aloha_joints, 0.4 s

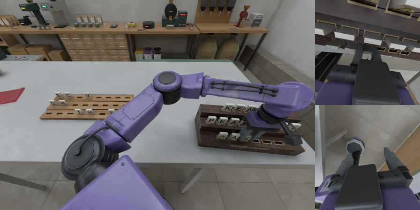R joints 166 51 29 62 8 -156 71, 431 -519 1386, 0 0 -100, -17 -99 0, 94. L joints 101 8 89 71 -41 -115 141, 531 -28 1131, 0 0 -100, 63 -77 0, 29. Torso joints 839. Base. Head 45 46. Camera 107 57 1556, 49 49 -72, 71 -71 0
[1.768, 0.142, 1.551, 1.244, -0.724, -2.008, 2.461, 0.31, 2.906, 0.895, 0.514, 1.082, 0.131, -2.721, 1.231, 1.00, 0.839, 0.000, 0.000, 0.000, 0.788, 0.803]

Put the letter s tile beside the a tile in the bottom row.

[1.771, 0.141, 1.551, 1.243, -0.721, -2.009, 2.461, 0.46, 2.906, 0.895, 0.513, 1.083, 0.131, -2.721, 1.231, 1.00, 0.839, 0.000, 0.000, 0.000, 0.785, 0.801]
